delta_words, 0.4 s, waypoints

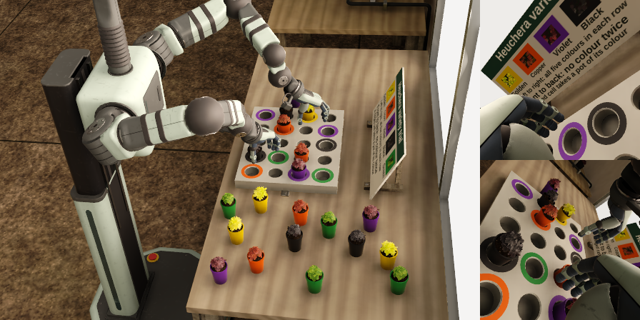R -28 1245 1485, 1 100 0, 66 -1 75, 66, tips 12 0 105, 18 78 105, 3 78 105, -10 79 103. L 134 1253 1643, 0 100 0, -99 0 -16, 65, tips 12 0 104, 18 -78 105, 3 -78 105, -11 -78 103. Base. Camera 1370, -5 65 76, 100 8 0

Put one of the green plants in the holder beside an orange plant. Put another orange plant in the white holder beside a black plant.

R left 5 up 3 near 140 cw 12 close 1t500501500i500500500m500500500r500500500 L right 4 up 1 near 155 cw 23t500500500i500500500m500500500r500500500 B500500500
